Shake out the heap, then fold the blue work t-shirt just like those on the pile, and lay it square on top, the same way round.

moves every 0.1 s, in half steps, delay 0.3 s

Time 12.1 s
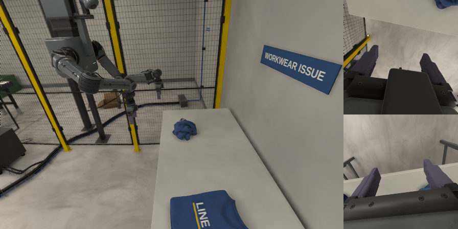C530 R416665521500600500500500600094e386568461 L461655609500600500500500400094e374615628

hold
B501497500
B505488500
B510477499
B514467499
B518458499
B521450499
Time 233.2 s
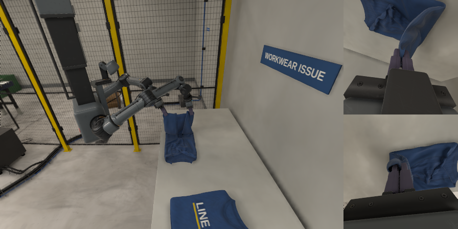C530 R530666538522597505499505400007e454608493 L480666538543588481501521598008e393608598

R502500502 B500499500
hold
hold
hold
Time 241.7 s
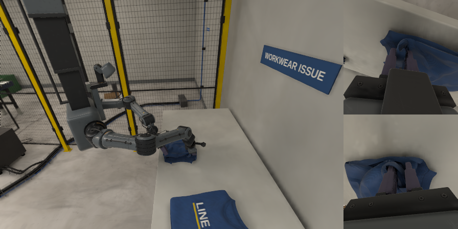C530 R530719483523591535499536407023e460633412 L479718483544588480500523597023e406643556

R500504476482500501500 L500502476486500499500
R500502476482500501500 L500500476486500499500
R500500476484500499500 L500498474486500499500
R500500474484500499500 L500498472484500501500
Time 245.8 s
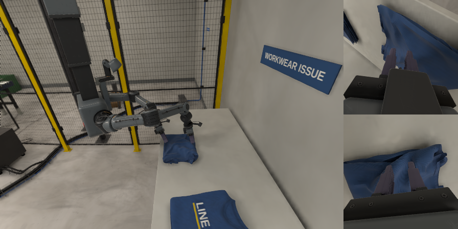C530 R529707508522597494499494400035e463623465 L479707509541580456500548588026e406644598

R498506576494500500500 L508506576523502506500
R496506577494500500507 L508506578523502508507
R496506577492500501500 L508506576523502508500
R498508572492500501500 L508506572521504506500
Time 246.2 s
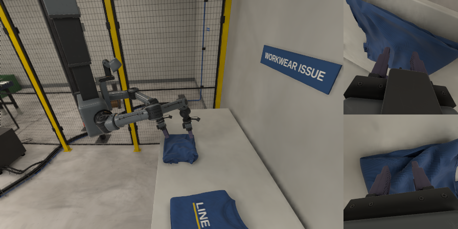C530 R528708525522597488499488401048e465624484 L480708525535588469500533594048e405639600

R499520556 L505518556512502505500
R501532536 L501532536
R502536526 L500538526
R500534524 L500534524
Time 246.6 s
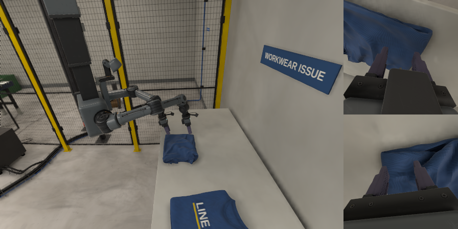C530 R527710542521596483499483402055e463629504 L482709542530594482501518598055e405635600

R499520518 L499522518
hold
hold
R502500498
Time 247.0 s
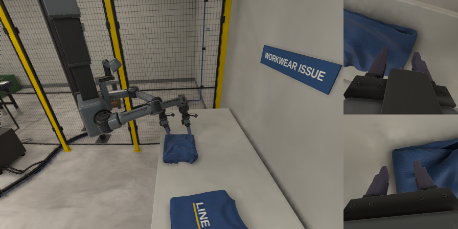C530 R527717548521596483499482402055e461634511 L482717548529594483500518598055e404639604

hold
R500502500 L500502500
R500514500 L500514500
R500526498 L500526498
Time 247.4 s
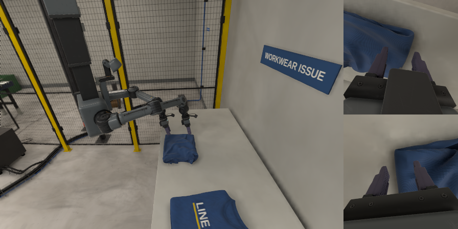C530 R527718548521596483499483402055e461634511 L482717548529594483500518598055e404639605

R498532500 L500530500
R500530500 L500530500
R502522500 L500524502
R500516500 L500516500
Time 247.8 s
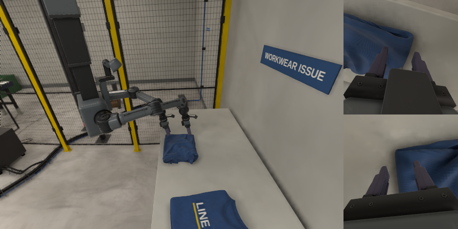C530 R527721548521596483499483402055e461637511 L482721548529594483500518598055e405642604

R500512500 L502510500
R500510500 L500510500
R500506500
R500502500500500500494 L500502500500500500494
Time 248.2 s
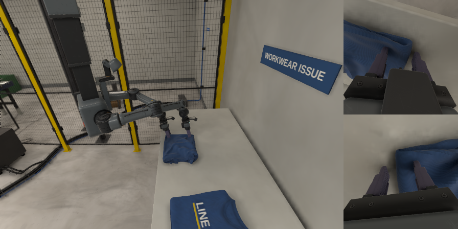C530 R527726548521596483499482402055e461640511 L482726548529594483500518598055e405644604

R500502498498500500500 L500502498
R500502494496500500488 L500502494498500500488
R499502492 L499502492496500500500
R499502492496500500494 L499502492494500500492
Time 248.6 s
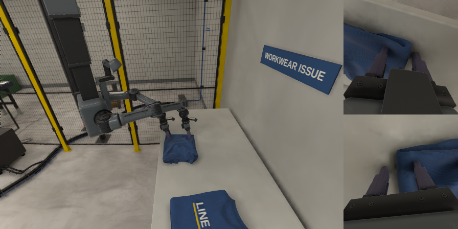C530 R527727548521596482499482402055e461640512 L482727548529594483500518598055e405645604

R499500492496500500500 L500502494
R500502496496500500493 L500502494496500500494
R500502494496500500500 L499502492496500500500
R498502494496500500494 L500502494496500498493
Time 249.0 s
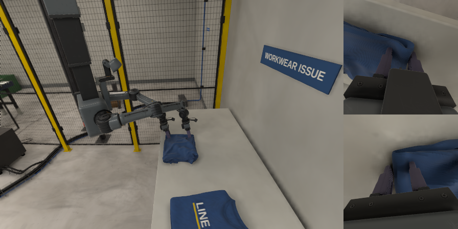C530 R527727546521596479499479402037e461641513 L482727546529594480500521598036e405646604

R499502492496500500500 L499502492496500498500
R499502492496500500493 L497502492496500500493
R499502492496500500500 L497502492496500500500
R499504492496500500493 L497504490496500500492
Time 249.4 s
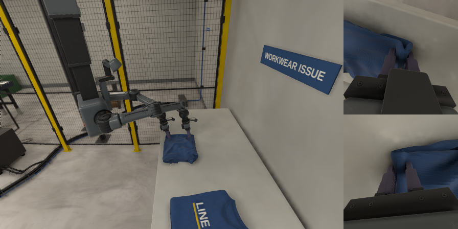C530 R527727545521595477499476403025e460641515 L482727545530593477500524597025e404647605

R497504492 L497504492
R497504492498500500500 L498506494498500500500
R500504494
L498506496
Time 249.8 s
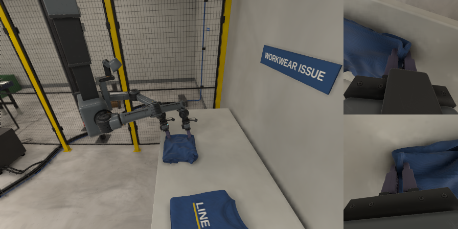C530 R527727544521594474499473404014e460642516 L482727544529592474500527596015e404647606

hold
R498504498500500500493 L498504496500502502490
R498504498500500500493
R500504498500500500493 L498506498500500500500
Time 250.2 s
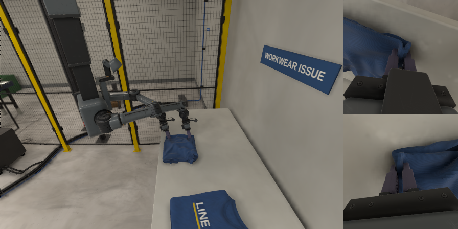C530 R527727543520594473499473404014e459642516 L482727543530592474500528596015e404647606

R500504498500500500495
R498506498500500500495 L498506498500500500494
R498506498500500500495 L498508500500500500495
L496508500500500500495
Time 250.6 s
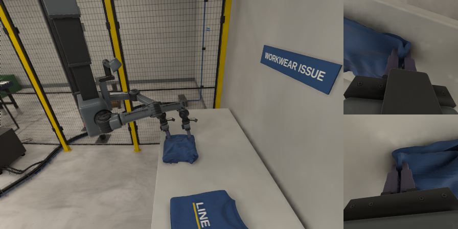C530 R527727543520594473499473404010e459642516 L482727543529592473501528596009e404647606

L496508500502500500495
hold
R498506500
hold
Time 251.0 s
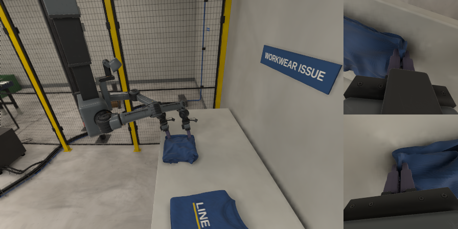C530 R527727543520594473499472404009e459642516 L482726543530591473501529596009e404647606

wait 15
R498502500e498488500 L498504502
R498490500e500480500 L498492502e502484496
R500476500e502472498 L496478500e502470496
R500464500e502462498 L498464500e500460498
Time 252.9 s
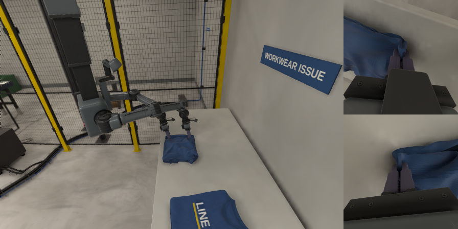C530 R527727543520594473499472404009e459641516 L482726543530592473501528596009e404647606

R500450500e500452498 L500452500e500452498
R500444500e500448498 L502444502e500448500
R500448500e500452500 L502448502e500452500
R500454500e500456502 L500454500e500456500
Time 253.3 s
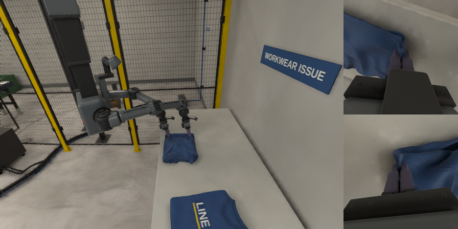C530 R527720543520594473499473404008e459632516 L482720543529592473501528596008e404638606

R500460500e500458502 L500460500e500458500
R500458502e500456502 L500456500e500456500
R500458502e500458500 L500458500e500456498
R500458500e500460500 L500460500e500460500
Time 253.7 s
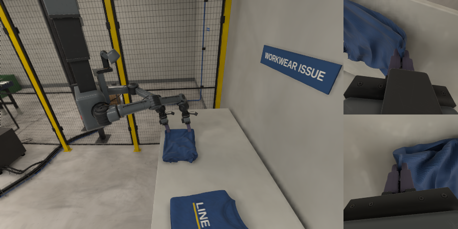C530 R527709543520594473499473404008e460622516 L482709543529592473501528596008e404628606

R500460498e500460500 L500460500e500460500
R500462500e500460502 L500460500e500460500
R500470500e498466504 L500470500e500464498
R500484500e498480502 L500484500
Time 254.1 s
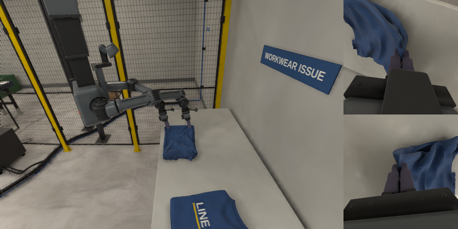C530 R527699543520594473499473404008e460612516 L482699543529592473501528596008e404618606

R500496500
hold
hold
hold
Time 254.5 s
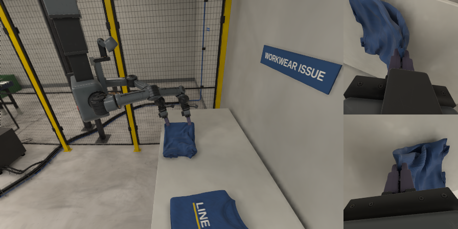C530 R527694543520594473499473404008e459608516 L482694543530592474501528596008e404614606

hold
R500496500 L500496500
R500476500500498500500 L500476500500500502500
R500454500502498500500 L500454502502500502500
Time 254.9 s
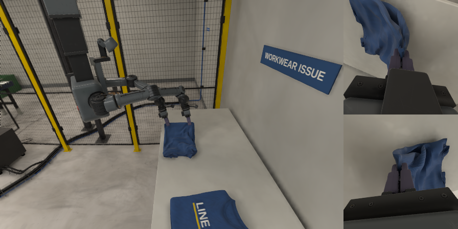C530 R527694543520594473499473404008e459608516 L482694543529592473501528596008e404614606

R502442500504500500500 L502444500504500502500
R500444498504500500500 L500444500506500502500
R498446500504500500500 L498446500506500500500
R500446500504500500500 L498446500504500500500
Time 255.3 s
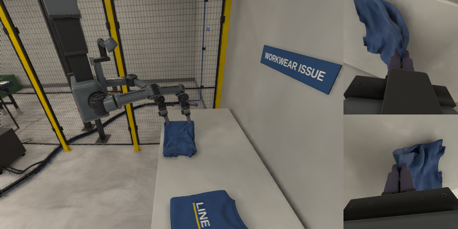C530 R527687543521594474500474403008e460602513 L482687543529592475500526596008e404609605

R500444502506500500500 L500446500504500500500
R500446500506500500500e499462484 L500446500506500502500
R500446498504500502500e491456489 L500444498506500502500
R498444500504500502500 L500444500506500500500
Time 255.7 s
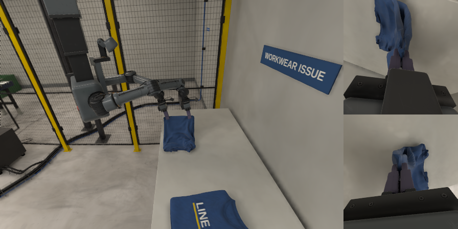C530 R527675543521595478500477403008e461594508 L482675543529593478500523597008e404601604

R498444502506500500500 L500444502506502500500
R498444502506500500500e489460489 L498444504506502500500
R498444500506502500500e487460493 L498446504506502500500e491454485
R498446502506502500500e489468493 L498448506506502500500e488448479
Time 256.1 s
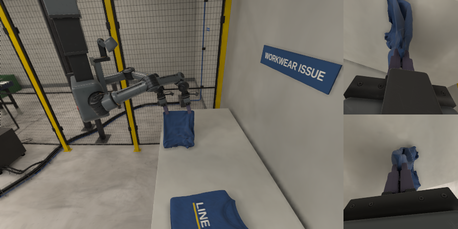C530 R527663543521596482500481402008e459585505 L482663543529594482500518598008e404593600

R500450502508502501500e489470493 L500448504508500499500e486448475
R500452502508502501500e489468493 L500452506508502499500e486452471
R500454504510504499500 L501454512510504499500
R500458506510508499500 L501456518512508499500
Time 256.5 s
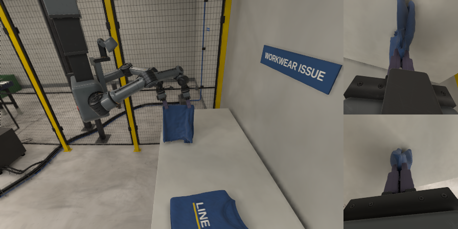C530 R526651543521597486499486401008e457577504 L481651544529595486502514599008e401582596

R502460506512510499500 L504460524512512501500
R503460510514514499500 L504462530514514499500
R503464510514516499500e491482489 L505464534516516497500
R501468512516516497500e495478482 L505468538516516497500
